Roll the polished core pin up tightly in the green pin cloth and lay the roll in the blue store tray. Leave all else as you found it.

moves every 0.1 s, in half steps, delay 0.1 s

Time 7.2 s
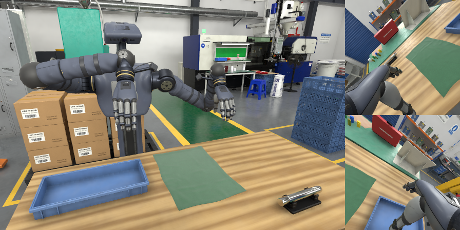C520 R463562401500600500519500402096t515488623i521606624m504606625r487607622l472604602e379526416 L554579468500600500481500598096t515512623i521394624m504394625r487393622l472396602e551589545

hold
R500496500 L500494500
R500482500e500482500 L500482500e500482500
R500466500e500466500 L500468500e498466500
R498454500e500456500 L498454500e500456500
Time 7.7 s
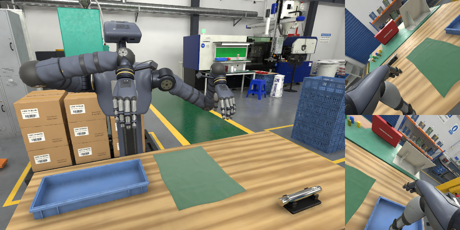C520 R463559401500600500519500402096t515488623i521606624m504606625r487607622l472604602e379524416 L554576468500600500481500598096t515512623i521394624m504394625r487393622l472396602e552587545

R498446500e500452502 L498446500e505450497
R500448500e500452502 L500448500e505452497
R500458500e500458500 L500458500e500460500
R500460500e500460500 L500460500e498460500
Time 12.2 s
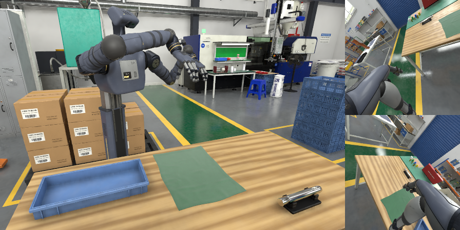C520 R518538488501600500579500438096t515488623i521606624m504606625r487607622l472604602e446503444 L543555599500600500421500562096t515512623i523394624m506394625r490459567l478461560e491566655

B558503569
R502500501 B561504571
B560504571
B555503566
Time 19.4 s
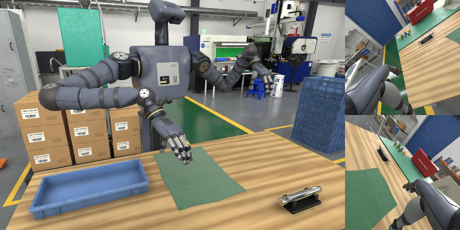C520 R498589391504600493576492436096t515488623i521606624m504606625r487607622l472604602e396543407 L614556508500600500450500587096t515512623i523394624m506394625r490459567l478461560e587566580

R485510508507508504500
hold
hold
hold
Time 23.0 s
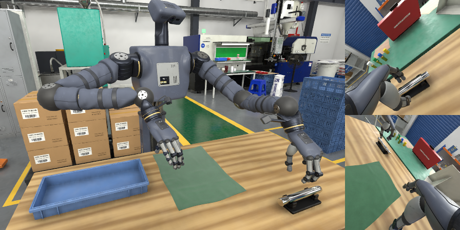C520 R494592393500600499572500430096t515488623i521606624m504606625r487607622l472604602e395543408 L600601379500600501465499594044t515483624i523424625m506423625r490460566l479461559e585565482

L495510474
L498504490
hold
hold
L500502500t500499500
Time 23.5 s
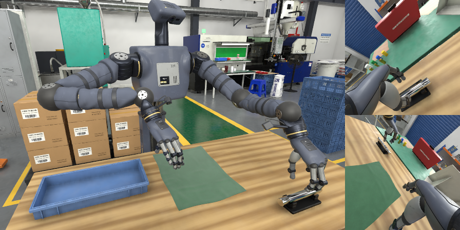C520 R494592393500600500572500430096t515488623i521606624m504606625r487607622l472604602e395543408 L599603374500600500466500594044t515483624i523424625m506423625r490460566l479461559e581562476

L511516501t500497500i500501500m500501500r500500499
L520532505498498500500t500492500i500503500m500503500r500500498l500500499
L520538507t500498500i500501500m500501500r500500499l500500501
L514536507t500503500r500500501l500500501
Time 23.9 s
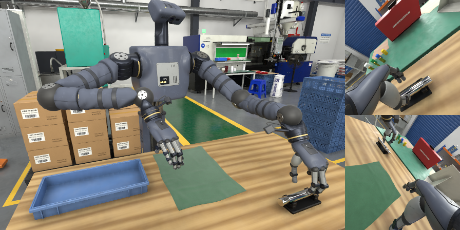C520 R494592393500600500572500430096t515488623i521606624m504606625r487607622l472604602e395543408 L602607375500600500465500594037t515478624i523426625m506425625r490460565l479461559e581562477

L507534504i500499500r500500501
R500500500 L502532501
L500530500
L500528500
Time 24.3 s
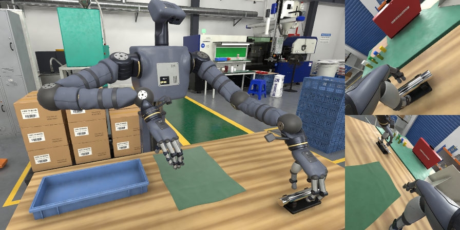C520 R494592393500600500572500430096t515488623i521606624m504606625r487607622l472604602e395543408 L604614375500600499465500594042t515482624i523425625m506425625r490460566l479461560e580564477

L500516500
hold
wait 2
L500500502
Lt500495500i500504500m500504500
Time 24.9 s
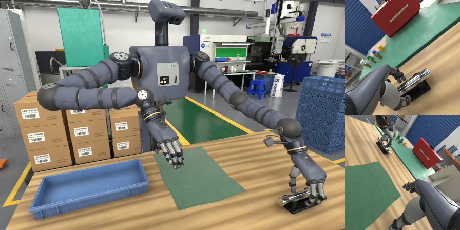C520 R494592393500600500572500430096t515488623i521606624m504606625r487607622l472604602e395543408 L603617375500600499465501594042t515482624i523425625m506425625r490460566l479461560e579565477

hold
Lt500495500i500504500m500504500
Lt500496500i500504500m500504500
Lt500497500i500504500m500504500
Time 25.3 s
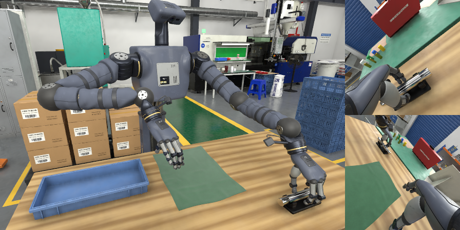C520 R494592393500600500572500430096t515488623i521606624m504606625r487607622l472604602e395543408 L604617376500600499465501594032t515477624i523430625m506429625r490460566l479461560e579565477

L500500500t500497500i500504500m500504500
Lt500497500i500504500m500504500
Lt500496500i500504500m500504500
Lt500501500i500504500m500504500
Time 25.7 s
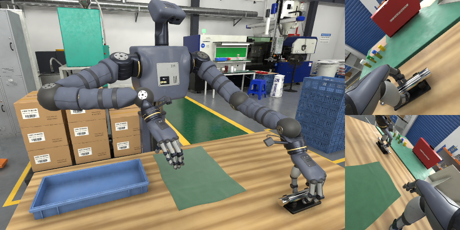C520 R494592393500600500572500430096t515488623i521606624m504606625r487607622l472604602e395543408 L604617376500600499465501594024t515474624i523435625m506434625r490460566l479461560e579565477

L500500498i500504500m500504500
Li501500500m500504500
Li500499500m500504500
Lt500493499i499503499m500502499
Lt502480494i498510497m500507496r500500498l500500498
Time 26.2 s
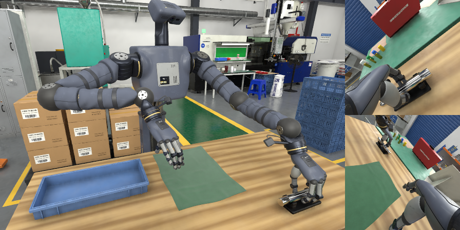C520 R494592393500600500572500430096t515488623i521606624m504606625r487607622l472604602e395543408 L604617375500600499465501594023t515476624i524437625m506439625r490460566l479461560e579565477

Lt503469489i498515495m499513493r500500497l501500497
Lt504467487i498516494m499515493r500500497
Li498516494r500500497l501499497
L500496500m500515493r500500497
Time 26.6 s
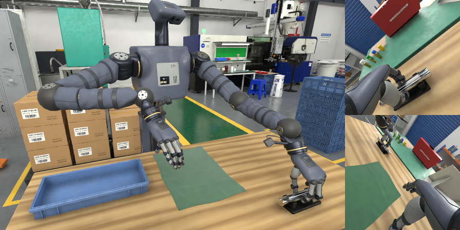C520 R494592393500600500572500430096t515488623i521606624m504606625r487607622l472604602e395543408 L603618375500600500465500594017t515472624i524439625m506439624r490460563l479461557e579565477

Lr500500497l500500498
Lr500500497l500500498
hold
Lr500499497l500499498
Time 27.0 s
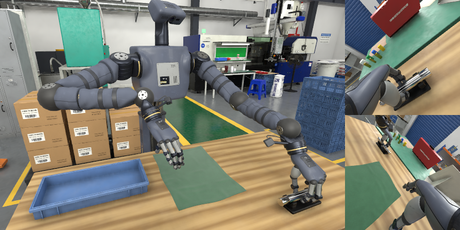C520 R494592393500600500572500430096t515488623i521606624m504606625r487607622l472604602e395543408 L604618375500600500465500594017t516472624i524440625m507439624r490460560l479460554e579565477

hold
L498494499
Lr499499499l500499499
hold
